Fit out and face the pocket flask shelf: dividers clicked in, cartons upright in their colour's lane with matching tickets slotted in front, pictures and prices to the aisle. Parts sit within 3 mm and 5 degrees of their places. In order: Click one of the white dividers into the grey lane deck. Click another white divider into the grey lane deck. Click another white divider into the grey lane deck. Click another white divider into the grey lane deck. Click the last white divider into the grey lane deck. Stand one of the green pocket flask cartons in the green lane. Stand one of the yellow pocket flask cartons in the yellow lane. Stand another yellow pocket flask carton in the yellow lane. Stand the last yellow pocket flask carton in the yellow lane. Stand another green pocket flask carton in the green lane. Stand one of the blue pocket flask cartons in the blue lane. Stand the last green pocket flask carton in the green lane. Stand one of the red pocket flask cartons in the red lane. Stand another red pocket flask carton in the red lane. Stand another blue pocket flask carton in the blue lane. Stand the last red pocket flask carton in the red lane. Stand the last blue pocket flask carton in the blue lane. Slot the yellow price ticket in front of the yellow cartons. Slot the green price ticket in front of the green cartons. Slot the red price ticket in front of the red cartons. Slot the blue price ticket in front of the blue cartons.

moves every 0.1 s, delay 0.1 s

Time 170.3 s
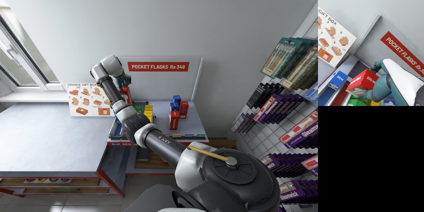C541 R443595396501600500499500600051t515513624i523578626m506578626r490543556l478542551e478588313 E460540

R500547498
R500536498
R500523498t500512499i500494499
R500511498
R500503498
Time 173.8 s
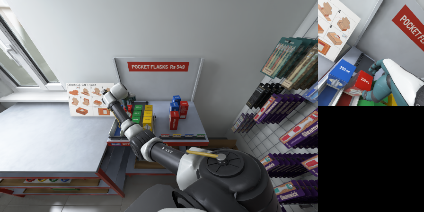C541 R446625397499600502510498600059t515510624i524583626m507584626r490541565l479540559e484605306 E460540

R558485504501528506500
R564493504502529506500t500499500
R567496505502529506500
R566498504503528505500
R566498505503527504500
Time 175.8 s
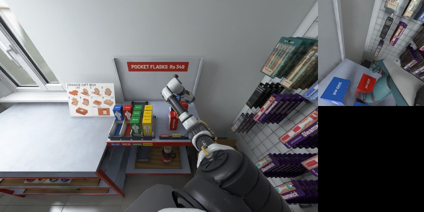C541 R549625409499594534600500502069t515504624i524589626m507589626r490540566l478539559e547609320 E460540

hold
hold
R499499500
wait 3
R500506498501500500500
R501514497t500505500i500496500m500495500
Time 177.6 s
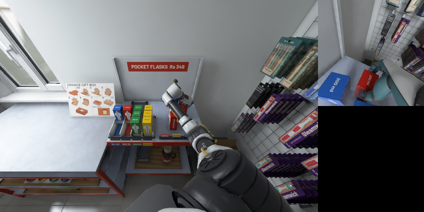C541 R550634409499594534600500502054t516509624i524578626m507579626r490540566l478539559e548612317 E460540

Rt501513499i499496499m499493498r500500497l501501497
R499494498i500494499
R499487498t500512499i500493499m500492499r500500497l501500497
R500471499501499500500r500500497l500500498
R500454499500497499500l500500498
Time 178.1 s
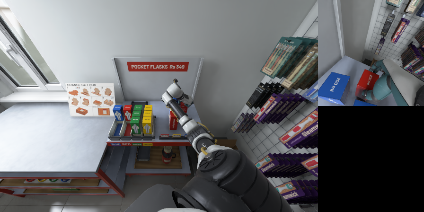C541 R549633408499594534600500502051t516512625i524578625m506578625r490540563l479540556e548612317 E460540

R500439499500492499500r500500497l500501498
R500432498500486499500
R502432498501479499500t501513499i499495499r500501497l500501498
R502434498501473499500
R498442499501469498500
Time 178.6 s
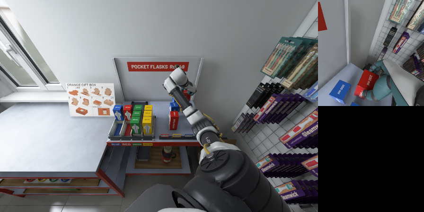C541 R550605409494594534598499520051t515512625i524578625m507577626r490540558l478541553e555602323 E460540

R491449500501466498500r500501499l500501498
R480460500500465499500
R468470500500465499500
R457481501501465500500r499501499
R449490502501465500500
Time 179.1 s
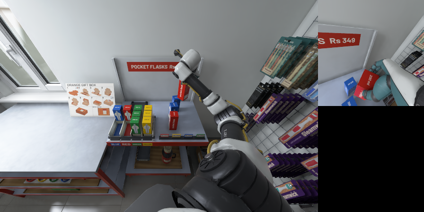C541 R542583409479594527571496570051t515512625i524578625m507577626r490541557l478542551e574584323 E460540

R446496501501466500500
R443498499501467501500
R443498496501468501500
R441498493500468500500
R441498490500468500500
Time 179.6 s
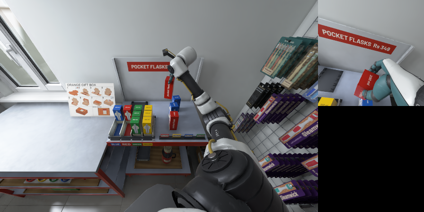C541 R516581408467594512520495598051t515512625i524578625m507577626r490542556l478542550e561590327 E460540

R440497488500469500500
R441497485500469500500
R441498483500469500500
R442498480500469500500
R443498477500469500500
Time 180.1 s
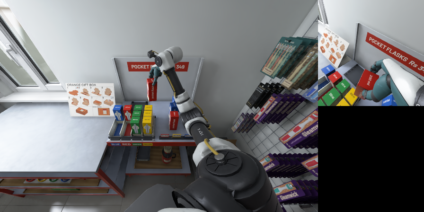C541 R489581402466594494471495596051t515512625i524578625m507577626r490542556l478542550e536594332 E460540

R444497475500469500500
R445497473500469500500
R446497472499468500500
R449498471499468499500
R454500472499467499500
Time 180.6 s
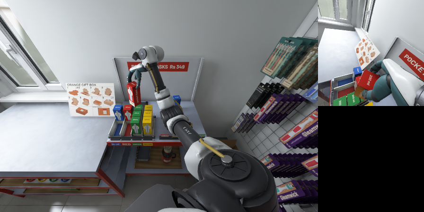C541 R459581389476594475422497562051t515512625i524578625m507577626r490542556l478542550e512590332 E460540

R461503474500468499500
R472515481500469499500
R485531489500472498500
R495547495500478499500
R500557498500487500500
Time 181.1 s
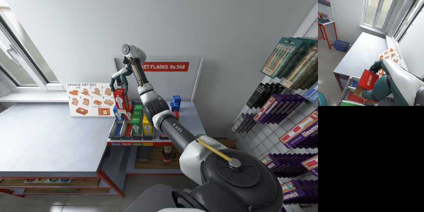C541 R442588379496594466401500512051t515512625i524578625m507577626r490542556l478542550e497580330 E460540

R501557499501494500500
R501550498
R500536498
R500523498
R500511498
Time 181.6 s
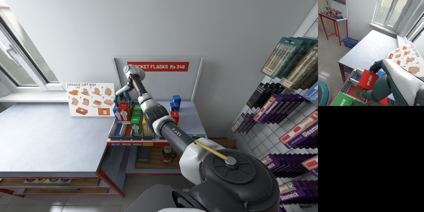C541 R442614378500594466400500499051t515512625i524578625m507577626r490542556l478542550e498588327 E460540

hold
hold
hold
hold
hold
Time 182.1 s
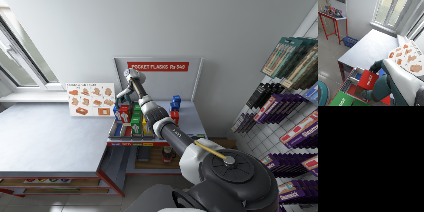C541 R442618378500594466400500500051t515512625i524578625m507577626r490542556l478542550e498590326 E460540

hold
hold
hold
R500503501
R499510503501499499500
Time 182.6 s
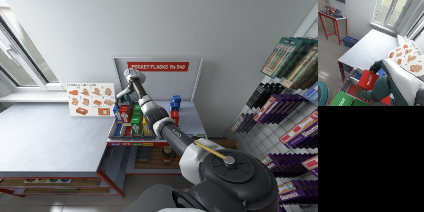C541 R442618378500594466400500500051t515512625i524578625m507577626r490542556l478542550e498590326 E460540

R499518505
R498521504
R499522502501500500500
R499518500
R501514498
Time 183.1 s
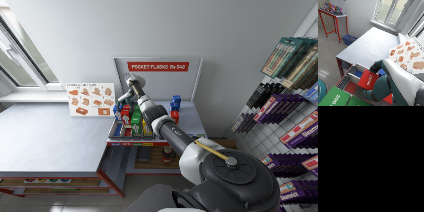C541 R442628381501594467400501499051t515512625i524578625m507577626r490542556l478542550e496587327 E460540

R501510498
R501506498
R500503498t501510499i500496500m499494498r500501500
Rt500503500i500499500m500498500
Rt500499500i500501500m500501500r500499500
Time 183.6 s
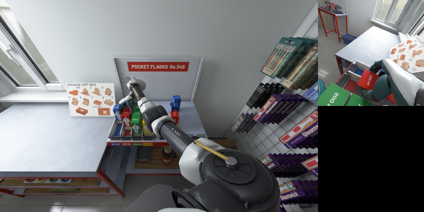C541 R442633381501595468400501499051t516511625i524578625m506577626r490543556l478542550e496587327 E460540

Rt499497500i500503500m500504500r500499500
Rt499497500i500504500m500504500
hold
hold
Rt500499500
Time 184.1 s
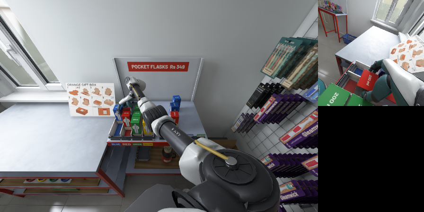C541 R442633381501595468400501499059t515508625i524582625m506582626r490542556l478542550e496587327 E460540

hold
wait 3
R500491498501501500500
R502484498502504500500
R508478500503509500500t500502500i500501500m500503500r500499502l500499501
R515478500504513500500t500503500m500502500r500499506l501498505
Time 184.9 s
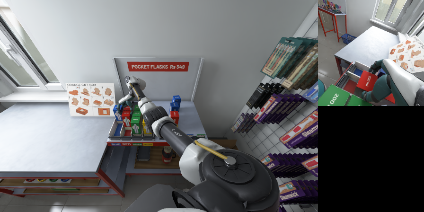C541 R442630381500595469400501501060t515507625i524582625m506582626r490542556l478542550e497589326 E460540

R521477502506517500500t500497500i500507500m500507499l500499504
R535481506508521499500l501498504
R547484510509525498500r500500502l501499504
R555491512509527497500m500501500r500500502l501499504
R558495513509528497500r500500502
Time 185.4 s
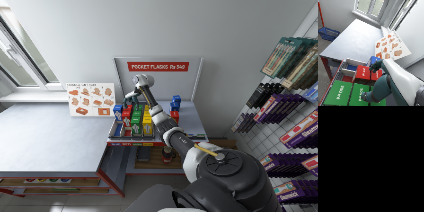C541 R456621385494598481405500533069t515505625i524589625m506589625r490541562l479539556e513606322 E460540

R560497513508527495500r500500502
R560498513508526494500r500500502l500500501
R560499514507526493500
R560500515506526493500
R560501516505526493500
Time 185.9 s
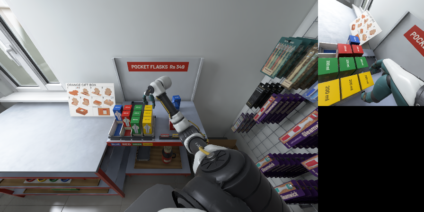C541 R486621393497600498431499572070t515504625i524589625m506589625r490541565l479539559e540613318 E460540

R560504516505525492500
R559505515504524492500
R557506514503523492500
R549505513502520493500
R538505510502516494500
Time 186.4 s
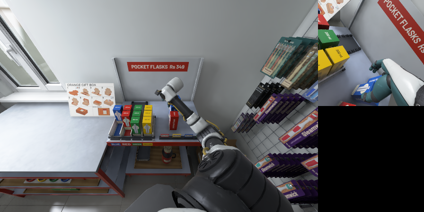C541 R516623402510599504467500595070t515504625i524589625m506589625r490541566l479539560e560608316 E460540

R526503507501511496500
R516502504500506497500
R507500501500503498500
R502499499
hold
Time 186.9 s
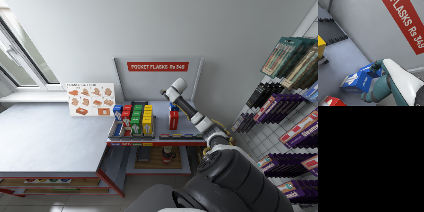C541 R529626406517598503485500599070t515504625i524589625m506589625r490541566l479539560e564606316 E460540

hold
R499498499
R499499499
R499506499
R499514499500499500500t500504500i500495500m500495500
R498517499
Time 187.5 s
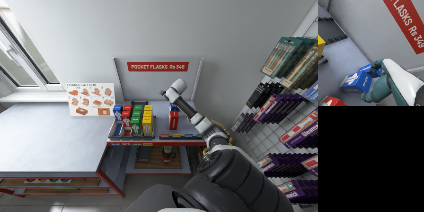C541 R529627406517598503485500599069t515505625i524589625m506589625r490541566l479539560e564606315 E460540

R498515499i500495500m500495500
R499510499t500504500i500495500m500495500
R499506499i500495500m500495500
R499502499t499503500i500495500m500495500
Rt499504500i500495500m500495500
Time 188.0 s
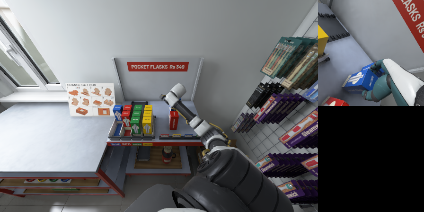C541 R529634406517598503484500599056t516510625i524581625m506581625r490541566l479539560e563609313 E460540

R500499499t500499500i500499500m500499500
Rt501505500i500499500m500499500l500500499
Rt501510499i499497500m500497499r500500497l501500498
Rt501512499i499495500m500495499l501500497
Rr500500497
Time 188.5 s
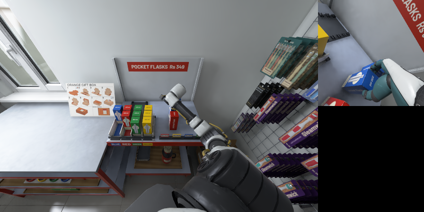C541 R529634406517598503484500599052t515511625i524579625m506579625r490541565l479539559e563610313 E460540

Rt500512499i500492499m500493499r500500497l501500497
hold
R499499500r500500497l500501498
Ri499494499r500501497l500500498
hold
Rr500501497l500501498
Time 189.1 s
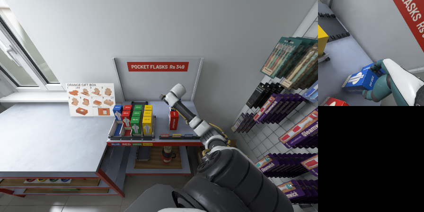C541 R529634406517598503484500599051t515512625i524578625m507578625r490541559l479540554e562610313 E460540

hold
hold
R500491499r500501499l500501499
R499481499500498500500
R497463499500494500500
R494448498500489500500
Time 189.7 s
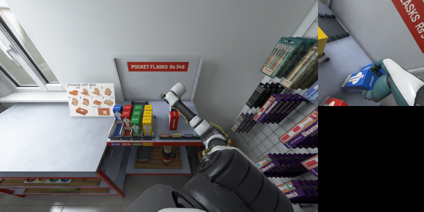C541 R529632406517598503483500599051t515512625i523578625m507578625r490542556l478541551e563608314 E460540

R483439496500483500500
R471439495500479500500
R459443494500478500500
R451448493499477500500
R445455491499477500500
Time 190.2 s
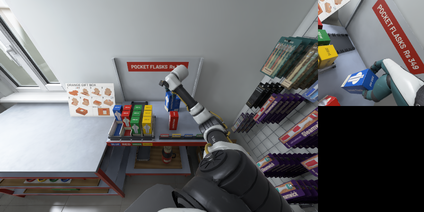C541 R518605405516598508456500590051t515512625i523578625m507578625r490542556l478541551e558600323 E460540

R443460490500477500500
R440466488500476500500
R439472486500476500500
R436480484500476500500
R435487482501477500500
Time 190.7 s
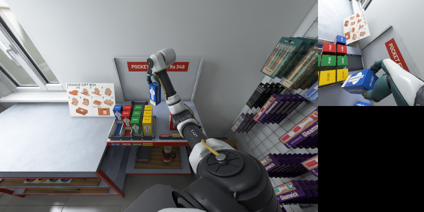C541 R490587400512598513424501564051t515512625i523578625m507578625r490542556l478541551e525596331 E460540

R434493480500477501500
R434496479500477501500
R435497477500478500500
R435498475501479500500
R436498474501480501500
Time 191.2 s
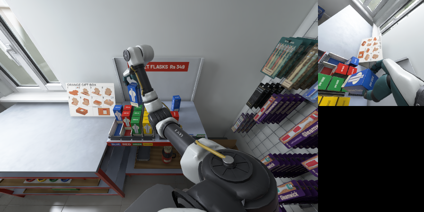C541 R457584391506599516404501529051t515512625i523578625m507578625r490542556l478541551e499590327 E460540

R439498474500482501500
R447498476500486501500
R457503479500490501500
R470516485
R482532490500498500500
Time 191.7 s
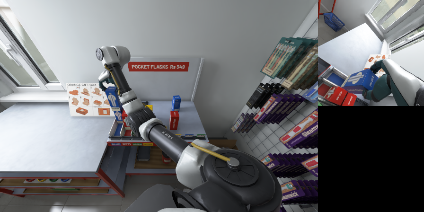C541 R428585380500598517400500502051t515512625i523578625m507578625r490542556l478541551e482584319 E460540

R492549495
R497557498
R500553498
R500543498
R500529498
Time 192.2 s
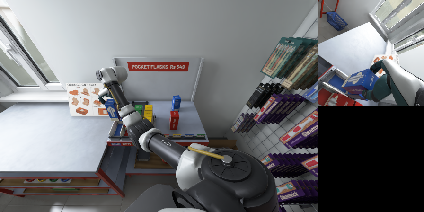C541 R423608378500599517400500500051t515512625i523578625m507578625r490542556l478541551e483596312 E460540

R500518498
R500507498
hold
hold
hold
